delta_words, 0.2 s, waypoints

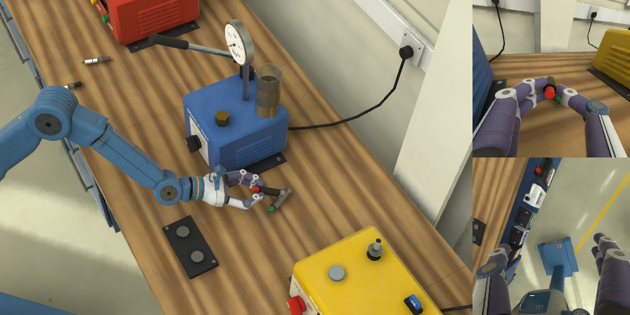R -367 1159 329, 22 97 7, -50 17 -85, 126, tips 0 -75 146, 12 74 147, -12 74 147. L 51 1376 910, 96 26 13, 14 -3 -99, 10, tips 0 14 145, 12 -14 146, -12 -12 146. Camera 2345, 0 80 59, 100 0 0

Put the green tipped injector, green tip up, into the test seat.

R left 1 tipaway 0 L left 6 up 10 near 16 tipnear 4 cw 4 tipleft 3 close 10t500489496i500513495m500506498
